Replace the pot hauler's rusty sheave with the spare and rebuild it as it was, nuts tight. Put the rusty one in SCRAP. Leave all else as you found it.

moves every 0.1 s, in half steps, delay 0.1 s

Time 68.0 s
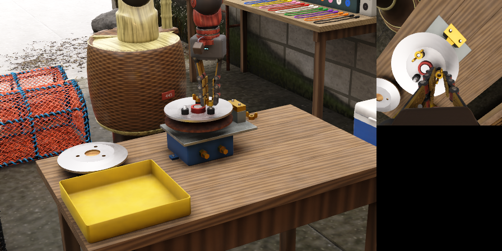C521 R508634641500600500595500469019e476510727

hold
hold
R502496502
hold
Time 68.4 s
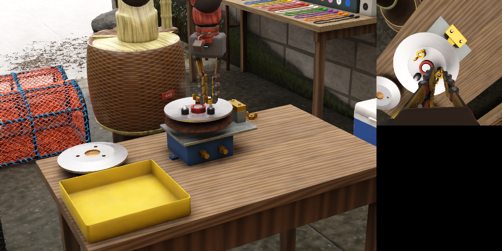C521 R508633642500600500595500469019e476510727

hold
R502494504
hold
R502496504
hold
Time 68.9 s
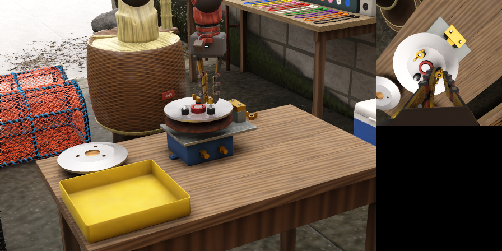C521 R508633642500600500595500469019e476509727

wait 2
R501480506
R505466509500504500500
R518460518500512500500
R533470532500520500500
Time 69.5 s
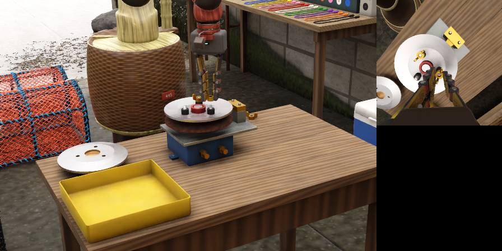C521 R509629642500600500594500467019e476507730

R555482550500534500500
R573492565500546500500
R592496579500558500500
R601498588502564498500
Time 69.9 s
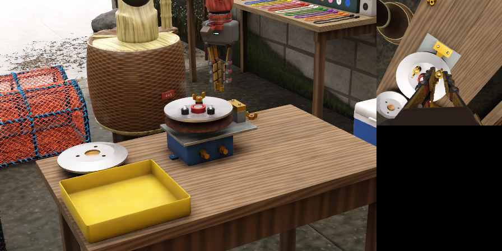C521 R522626653500600500582500443019e482503737

R604496592502568498500
R602500592502570498500
R595512583500566498500
R582532574500562498500
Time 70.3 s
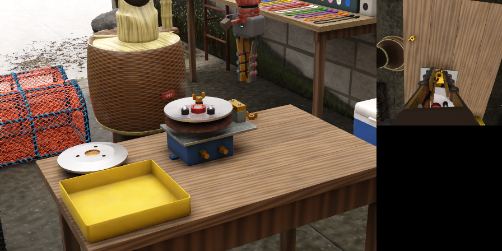C521 R544627672500600500545500411019e492502746

R564554558502554498500
R546574541502548498500
R526600523502540498500
R511618511500534498500
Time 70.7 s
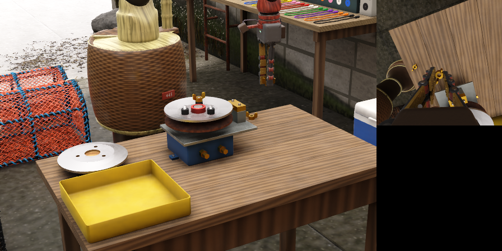C521 R557640683499600500508501400019e501509745

R502624504500528498500
R498616502498524498500
R496592500498518498500
R496566500498512498500
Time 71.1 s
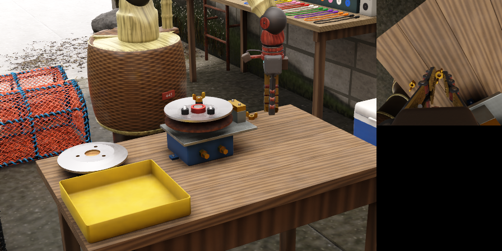C521 R558665684499600501489501401019e508523739

R496540500
R496524500500502500516
R496508500500502500500
hold
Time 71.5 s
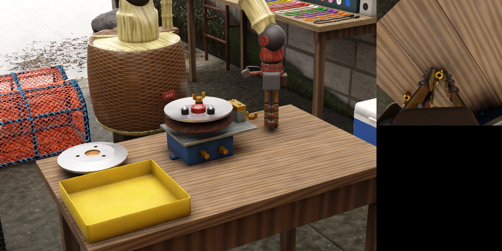C521 R558674684500600501485501401019e509527737

hold
hold
hold
hold
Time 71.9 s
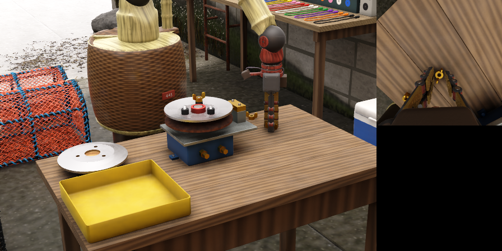C521 R558674684500600500484500401035e509527737

hold
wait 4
R494498497
hold
hold
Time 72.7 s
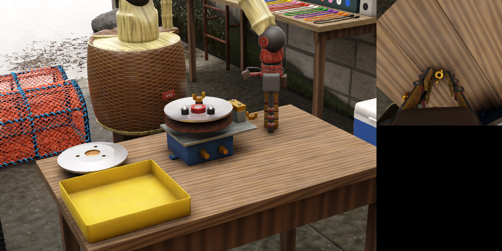C521 R558674683500600500484500401035e509527737

hold
R498482502
R498464502500502500500
R498438500500510500500
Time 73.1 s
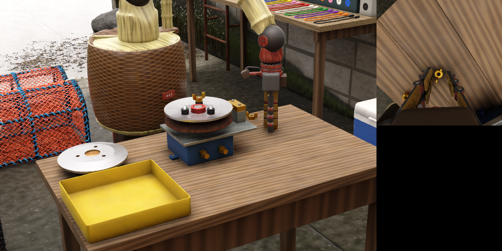C521 R558671683500600500484500401035e508525738

R496420502500520500500
R496392500500530500500
R494374499500536500500
R488370497500544500500
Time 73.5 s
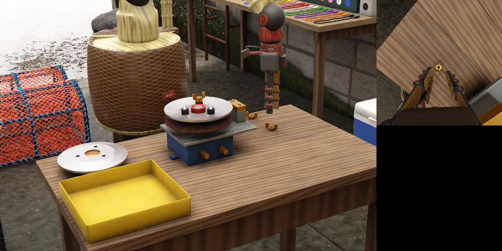C521 R558650683500600500465500406035e502512744

R477378491502552500500
R458398483502562500500
R437418473502574500500
R410444462502590500500
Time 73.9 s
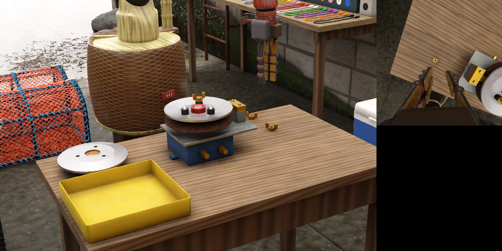C521 R550629680501600500428500431035e493501749

R389464451502602500500
R373484445502610500500
R369494445502614500500
R373498445500610500500
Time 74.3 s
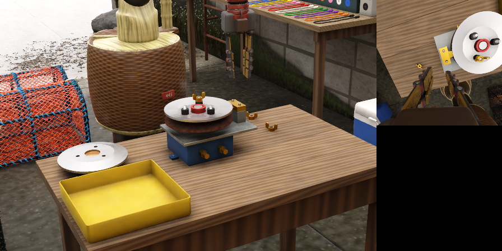C521 R525624669501600501400501502035e480497746

R381498450500602502500
R400498458500586502500
R421500467500570502500
R450512480500548502500
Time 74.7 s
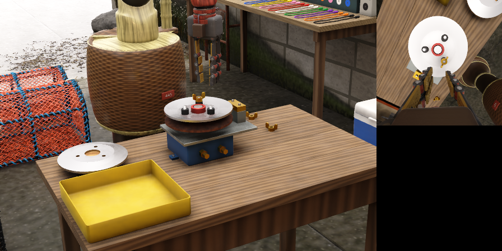C521 R504625660501600501421501562035e471496742

R471524489500528502500
R488536497500514502500
R498542500498506502500
R502540504
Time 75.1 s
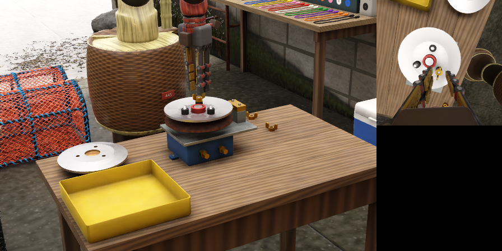C521 R500632658500600501431500572035e471500738

R502532504498500500465
R500516504
hold
R500496502
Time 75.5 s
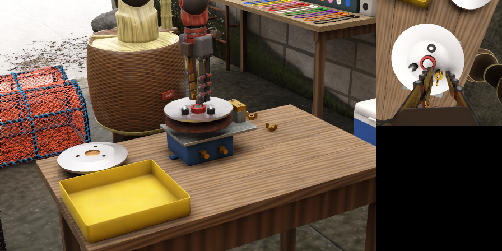C521 R500637658500600500431500573034e472501737

hold
hold
hold
hold
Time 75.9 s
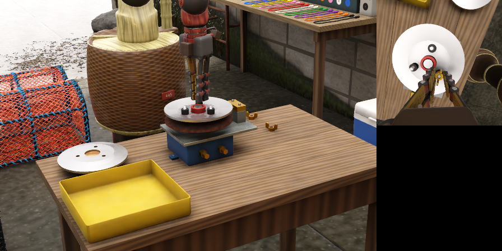C521 R500637658500600500431501573019e472501737

hold
hold
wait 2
R500496504500454502500
R500496504500408502500
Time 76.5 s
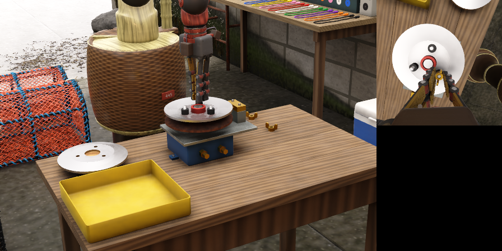C521 R500637658500600500429501571019e472501737

R500496504500386502500
R497496506500384500500
R497496506500384500500
R495496506500386502500
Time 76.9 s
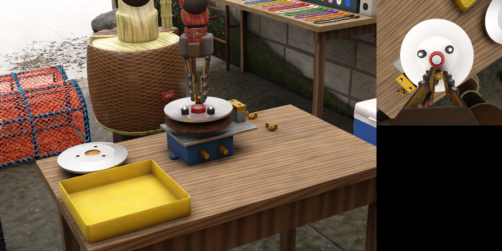C521 R501637658501600500400501499019e472501737

R495496506500386502500
R493496505500384502500
R493496505500384502500
R491496505500386504500
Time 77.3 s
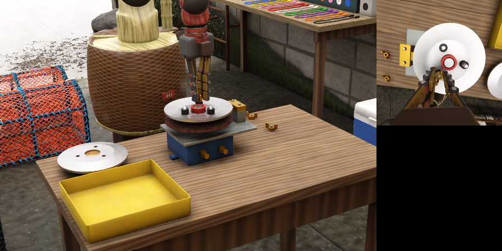C521 R501637658501600500433501426019e471501737

R491496505500386504500
R492496503500386504500
R492496503500386502500
R490496501500384502500
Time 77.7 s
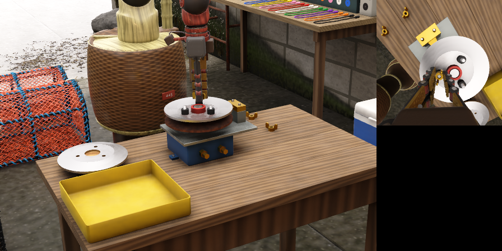C521 R501637659501600500508500400019e472501737

R490496501498384504500
R490496499498386504500
R492496499498386502500
R492496497498386502532
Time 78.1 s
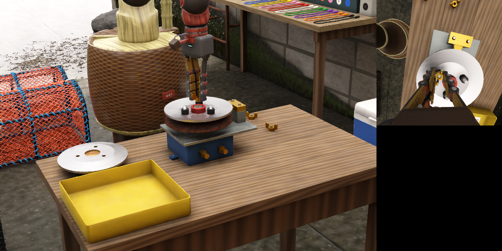C521 R501637659501600501579500438019e472501737

R492496497498386502500
R492496497498392502500
R494496495498430502500
R496496498498480502500
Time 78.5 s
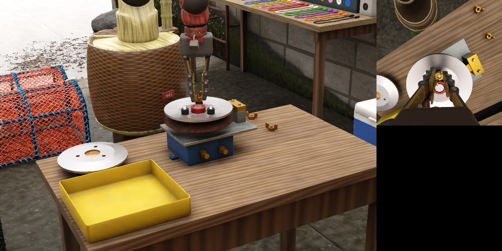C521 R500637659500600501599499511024e472502737

R500496502500542500500
R500496504500590500500
R500496502500612500500
R500496502500616500500
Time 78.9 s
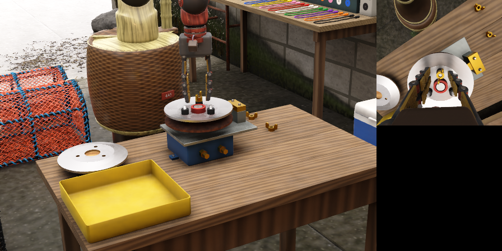C521 R500637658500600501596500473051e472502737

R500496502500616500500
R500498502500616500500
R500498502500616500500
R500496502500616500500
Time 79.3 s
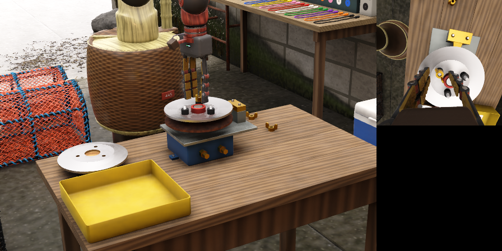C521 R500637658500600500544500410051e472502737

R500496502500614500500
R500496504500614500500
R500496504500616500500
R500496502500616498500
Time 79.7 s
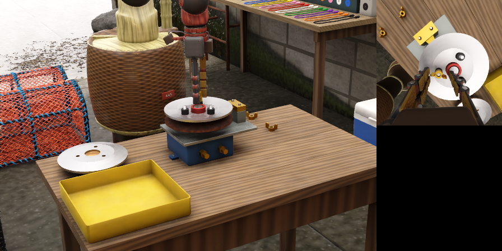C521 R500637658500600500463500407051e472502737

R500496502500616498500
R500496502500616500500
R500496502500616500500
R500498502500616500500
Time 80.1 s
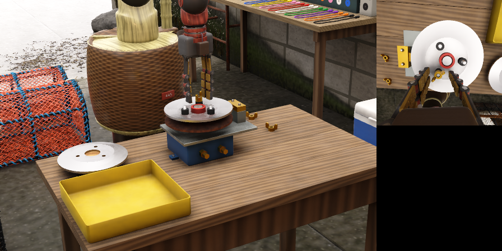C521 R500637658500600500406500467051e472501737

R500498504500616500500
R500496504500614500500
R500496502500614498500
R500496502500616498500
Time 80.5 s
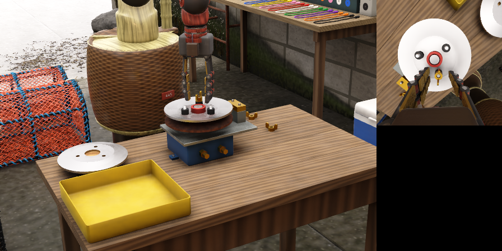C521 R500637658500600500412500548051e472502737

R500496502500616500500
R500496502500616500500
R500496502500616500500
R500496504500616500500
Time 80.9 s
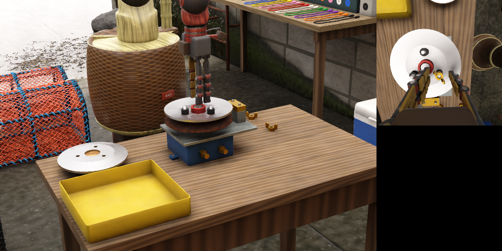C521 R500637658500600500478500597051e472502737

R500496504500614500500
R500496504500614498460
R500498502500616498460
R500498502500608500460
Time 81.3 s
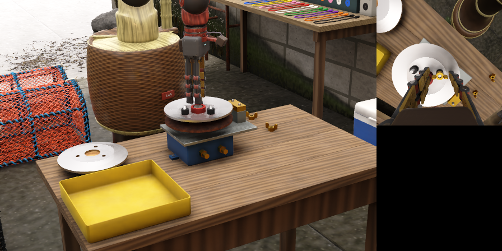C521 R500637658500600501557499582051e472502737

R500496502500570500500
R500496502500526500460
R500496502500504500460
R500496502500500500465
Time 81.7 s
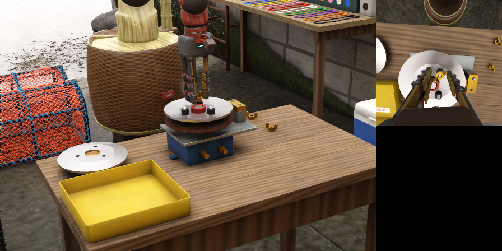C521 R500637658500600501586499551031e472502736

hold
R498496504498498502500
R496496502498498502500
hold
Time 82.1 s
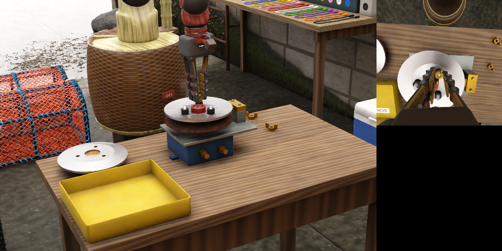C521 R501637658500600500586500551019e472502737

hold
R496496502500452502500
R496496502500406502500
R494496501498384500500
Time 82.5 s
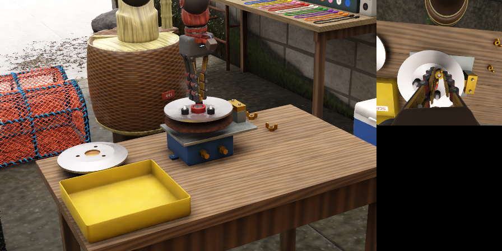C521 R501637658500600501573499569019e472502737

R494496501498382500500
R494496501498382502500
R494496501500382502500
R494496501498382502500
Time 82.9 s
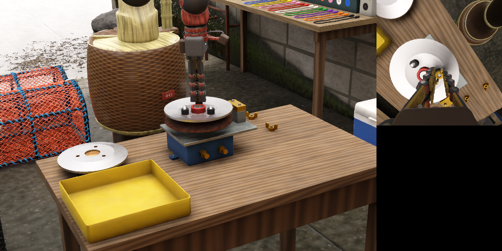C521 R501637659501600500498500600019e472502737

R494496501498382502500
R494496501498382502500
R494496501498382502500
R494496501498382502500
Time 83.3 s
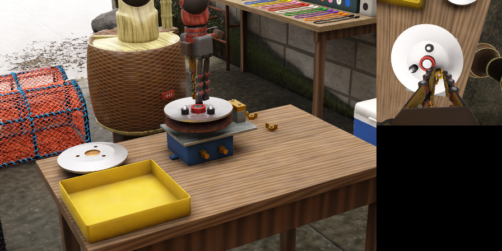C521 R501637659501600501424500565019e472501737

R494496501498382502500
R496496502498382502500
R496496502498382502500
R496496500498382500500
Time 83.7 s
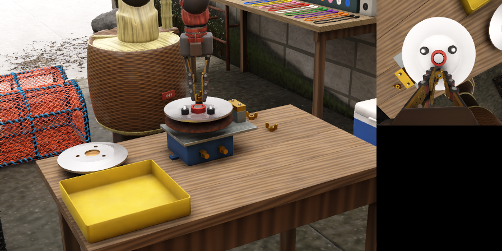C521 R501637659500600500401500487019e472501737

R496496500498382500500
R496496500498382502500
R496496502498382502500
R496496502498382502500
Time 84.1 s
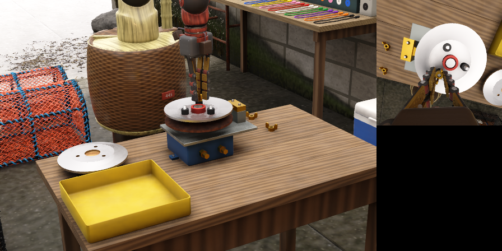C521 R501637659500600500444501417019e472501737

R496496502500382502500
R496496502500380502500
R496496502498380500500
R496496502498382500500
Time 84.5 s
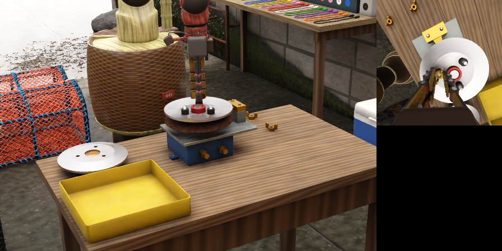C521 R501637659501600501525500403019e472501737

R496496502498382502500
R496496502498382502500
R496496502498382502531
R496496502498382502500
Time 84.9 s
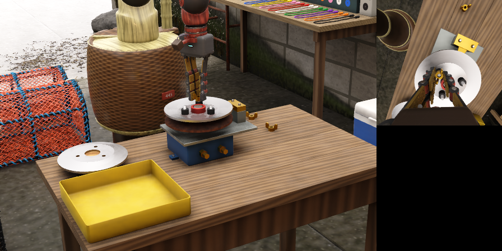C521 R501637658501600501589500454019e472502737

R496496502498390502500
R496496502498428500500
R496496502500478500500
R498496502500542500500
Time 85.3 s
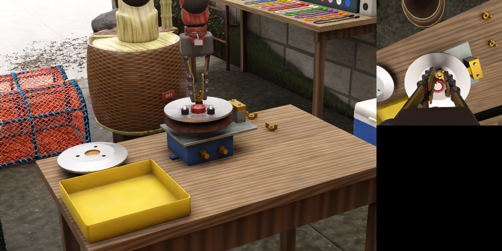C521 R500636658501600500599499515029e471501737

R500496502500590500500
R502498504500610500500
R502496504500614500500
R500496502500616500500
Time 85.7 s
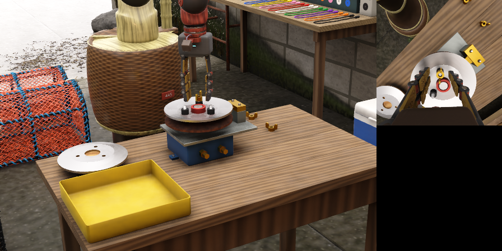C521 R500636658500600500589500454050e472501737

R500496502500616500500
R500496502500616500500
R500496502500616500500
R500496502500616500500
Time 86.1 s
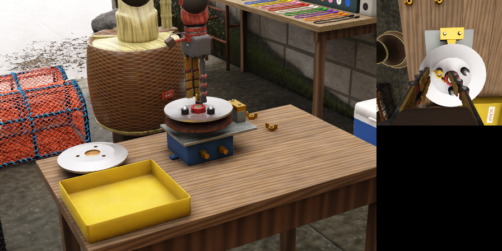C521 R500636658500600500524500403050e472501737

R500498502500616500500
R500498502500616500500
R500496502500616498500
R500496504500616498500
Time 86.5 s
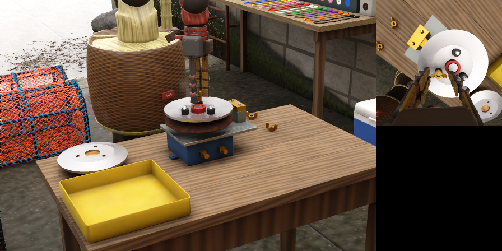C521 R500637658500600500444500417050e472501737

R498496504500614500500
R498496502500614500500
R500496502500616500500
R500496502500616498500
